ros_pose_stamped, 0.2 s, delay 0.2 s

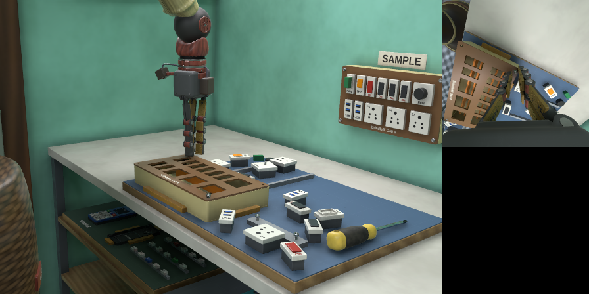R 520 311 84, 1 0 -100, 62 79 1, 15. Camera 304 -818 380, 24 94 -25, 97 -24 2
pose: {position: {x: 0.5197, y: 0.3109, z: 0.0844}, orientation: {x: 0.327, y: 0.945, z: 0.003, w: 0.002}}
gripper: {position: 0.0151}

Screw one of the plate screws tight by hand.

pose: {position: {x: 0.5205, y: 0.3176, z: 0.0843}, orientation: {x: -0.164, y: 0.986, z: 0.002, w: 0.006}}
